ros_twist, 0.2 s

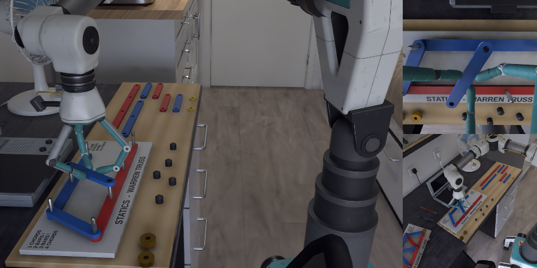R 574 19 43, 0 0 -100, -69 -72 0, 21, tips 0 -20 167, 13 9 166, -13 9 166. Base. Camera 495 778 513, -16 -88 -44, -98 19 0

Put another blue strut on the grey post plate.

twist: {linear: {x: 0.000, y: 0.000, z: -0.010}, angular: {x: 0.00, y: 0.00, z: 0.00}}
gripper: {position: 0.007}
thumb: {thumb_x: 0.000, thumb_y: 0.000, thumb_z: 0.000}
index: {index_x: 0.000, index_y: 0.000, index_z: 0.000}
middle: {middle_x: 0.000, middle_y: 0.000, middle_z: 0.000}
cmd_vel: {linear: {x: 0.000, y: 0.000}, angular: {z: 0.00}}
